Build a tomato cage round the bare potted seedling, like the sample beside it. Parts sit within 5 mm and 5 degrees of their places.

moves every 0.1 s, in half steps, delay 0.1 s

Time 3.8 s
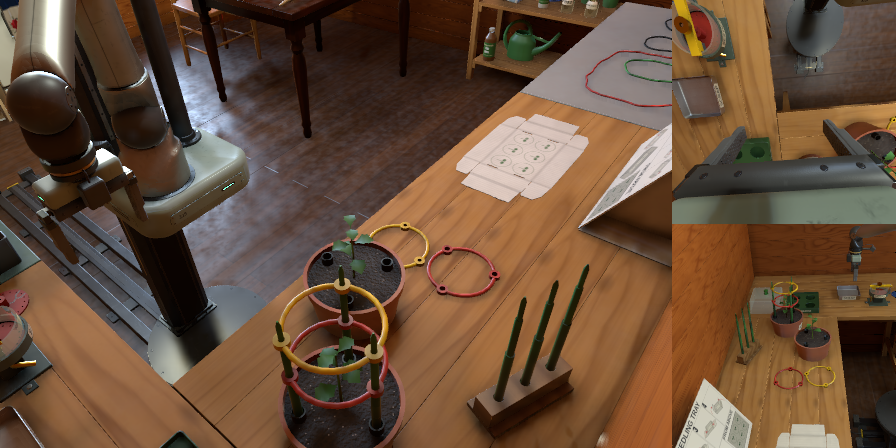C542 R401629394500600500566500575110e385543478

hold
B505500500
B518500500
B534500500
B543500500
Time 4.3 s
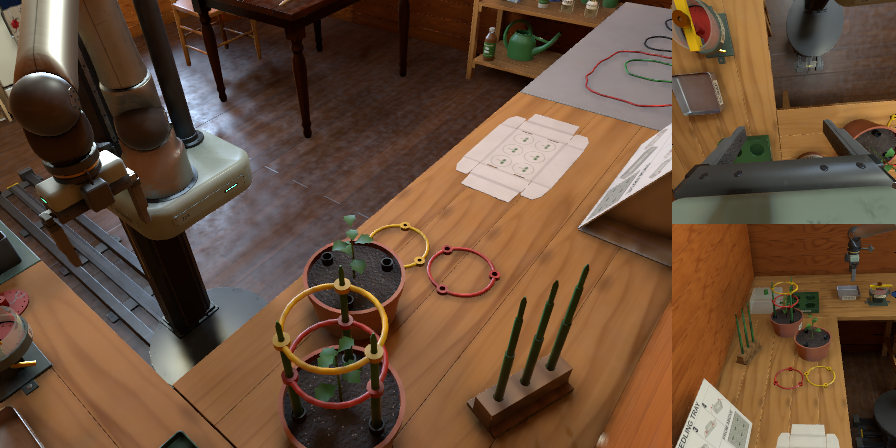C542 R407629389500600500566500575110e390543474

B543500500
B532500500
B516500500
hold
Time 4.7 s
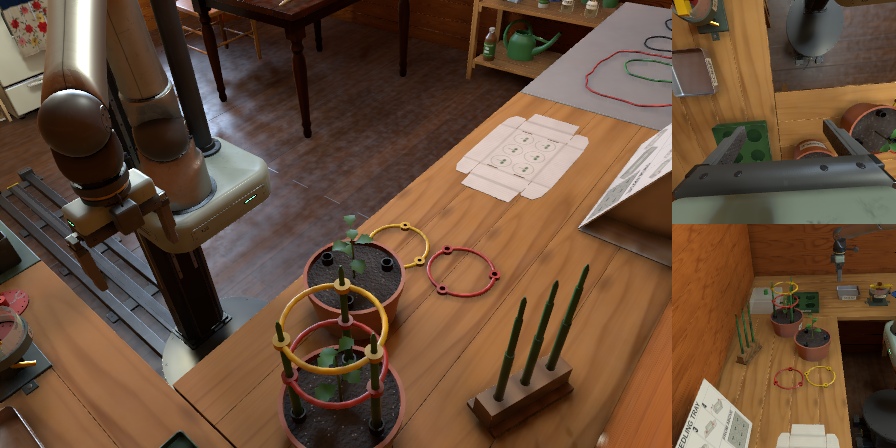C542 R418629379500600500566500575110e401543464

hold
hold
hold
hold
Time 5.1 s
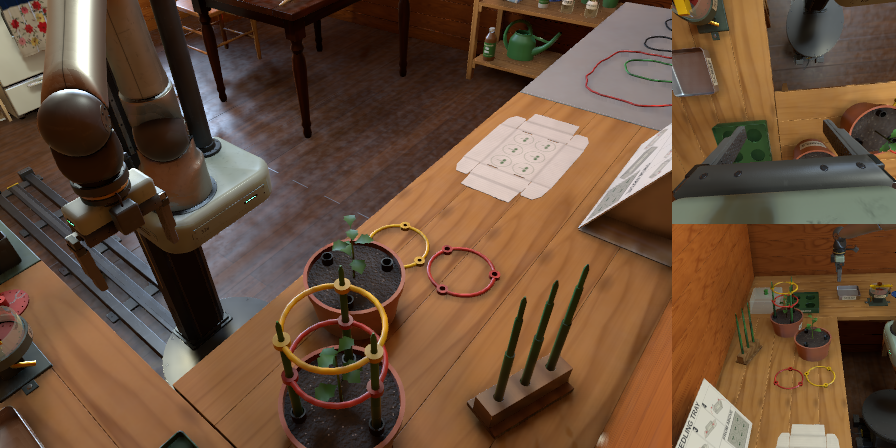C542 R417629380500600500566500575110e401543464

hold
R516500501499500499460
R537500502497498494460
R568500501494496492460
R593500500490496488464
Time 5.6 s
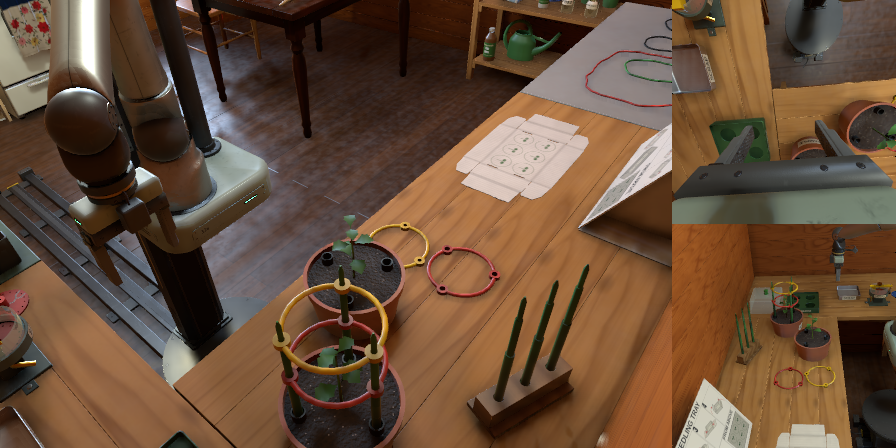C542 R423629380503600498565500576063e402543465

R609498501490496485500
R610498502490494485500
R612498501490494485500
R615498504488494483500
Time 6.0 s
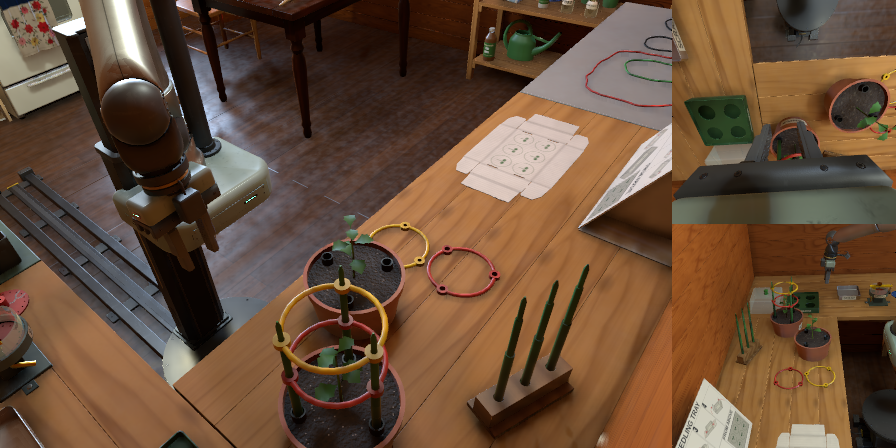C542 R447629380513599491562499579036e405543464

R613498502488494483500
R615498501490496485500
R613500497490496485500
R610502494488494483500
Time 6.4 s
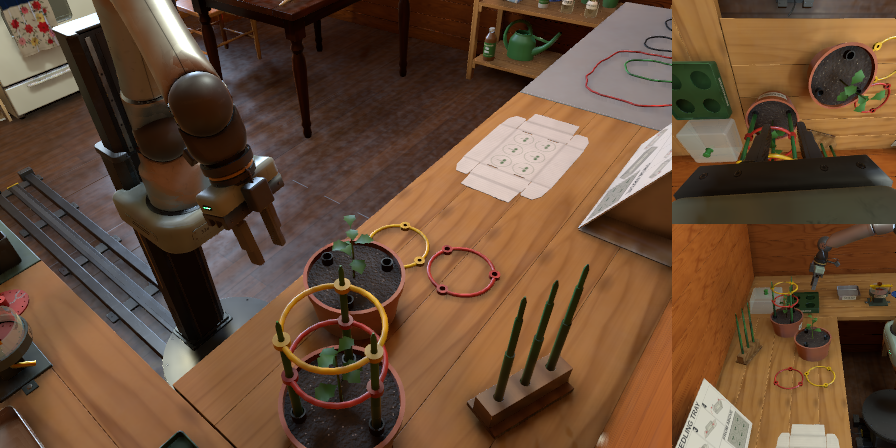C542 R472628381525595484559498581036e410545461

R609502490490494482500
R610502485490494485500
R610504480490494485500
R608506476488494483500
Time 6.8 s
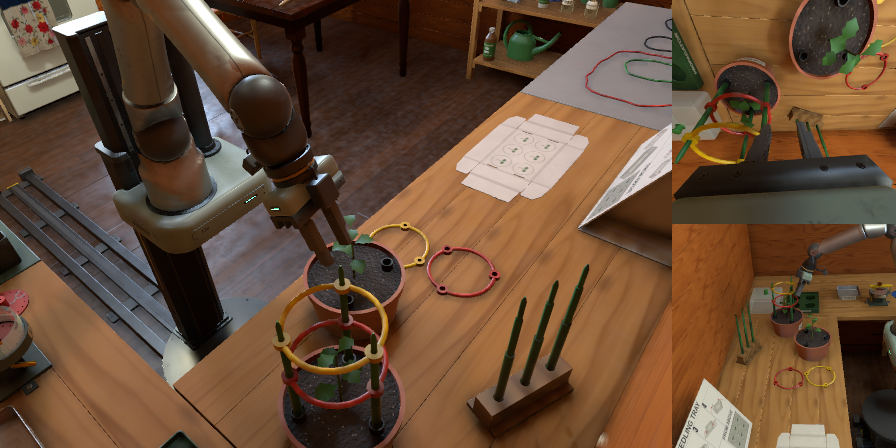C542 R497629378537590478555498584036e418548454

R607508469488496483500
R607510466488496483500
R606512463488494483500
R605512462488494483500
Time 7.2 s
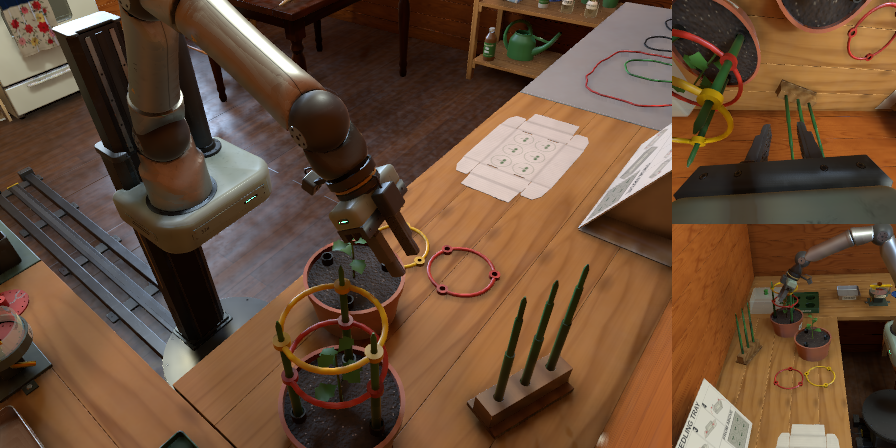C542 R521631372549583472551498586036e430556445

R599516456490494485500
R589524452490494485500
R567530453491496486500
R544530459491498489500
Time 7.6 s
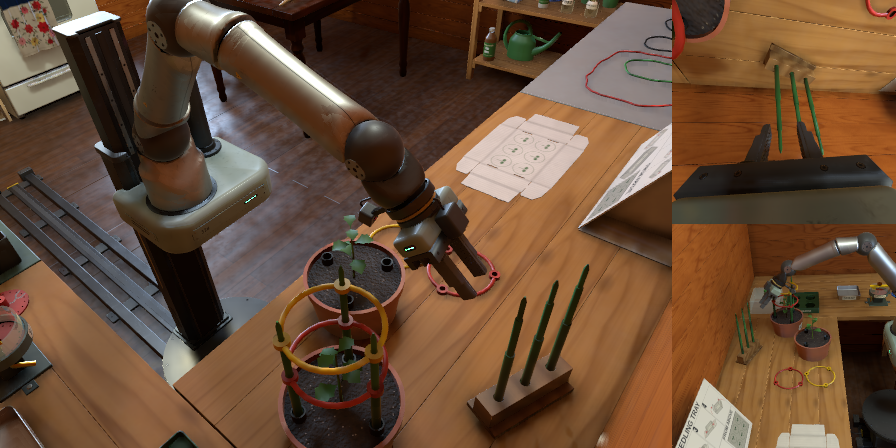C542 R542635363559575469547499588036e441568435

R522520471493498493500
R509510484
hold
hold
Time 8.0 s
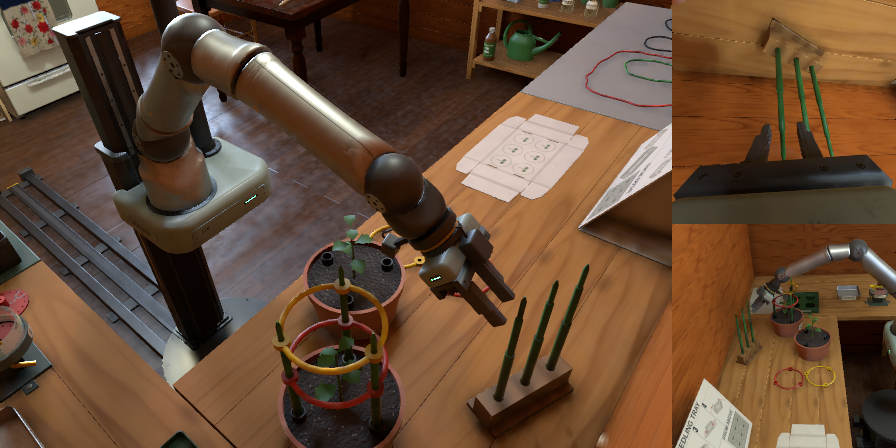C542 R547639358562571467546500589036e443572431

hold
hold
R506506497
R513514493
R519526488
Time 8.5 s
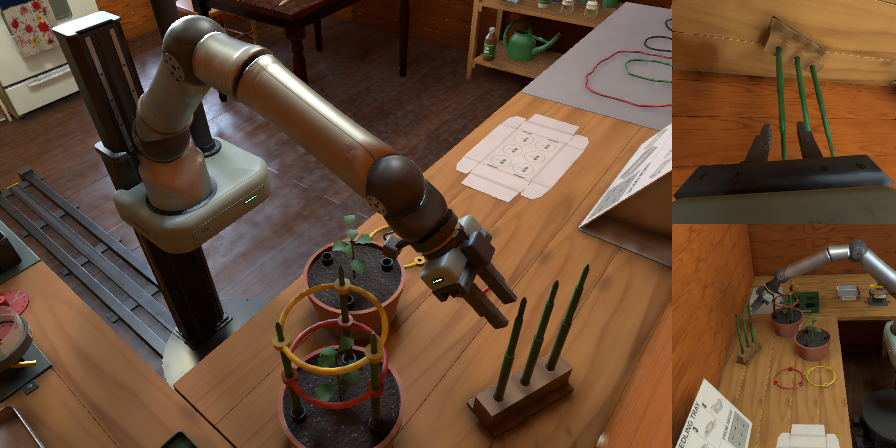C542 R548640357562571467546500589036e444573431

R525532485
R525530485500500497500
R521526487
R515516490
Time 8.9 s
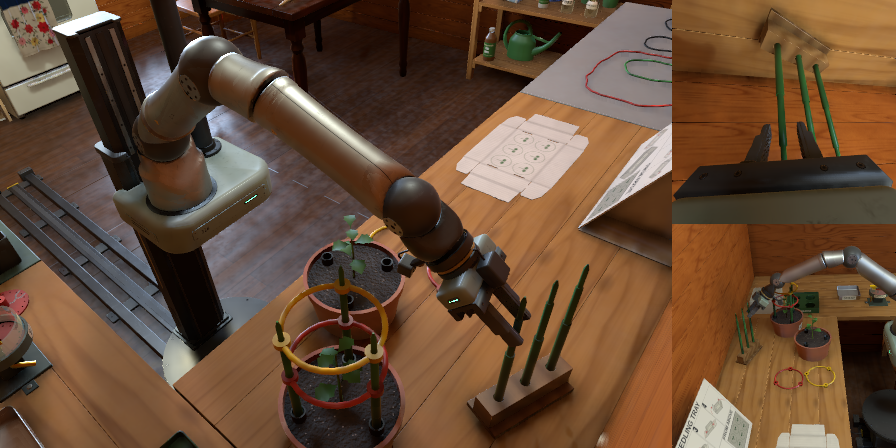C542 R553647354563570467546500589036e448580427

R510512495
R504504498
hold
hold
R500500500500500500464
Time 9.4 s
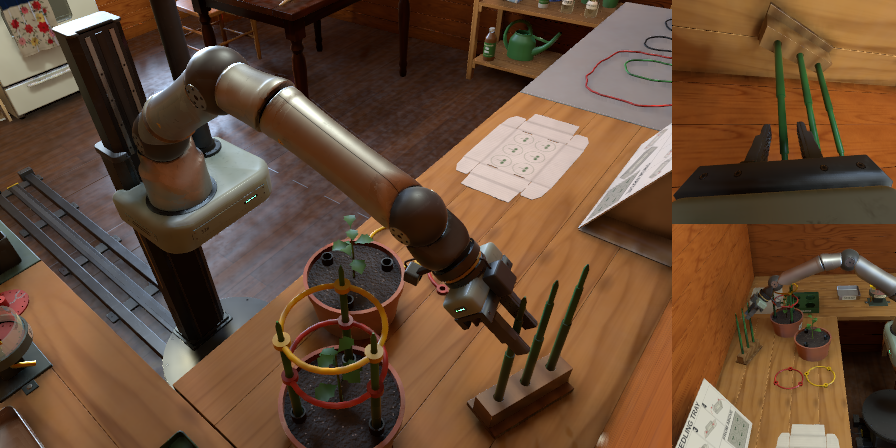C542 R555648353563570467546500589036e449582426

hold
hold
hold
R500498500
R500486500
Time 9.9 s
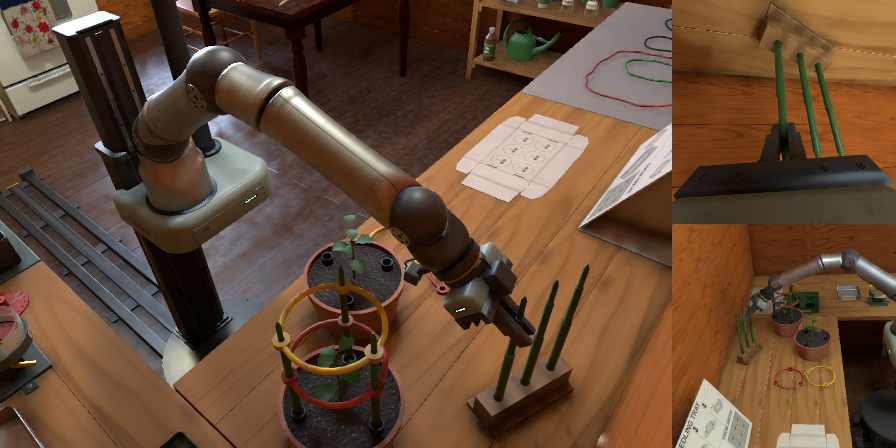C542 R555648353563570467546500589010e449582426

R500468500
R499440501
R499416501
R487412507500502500500
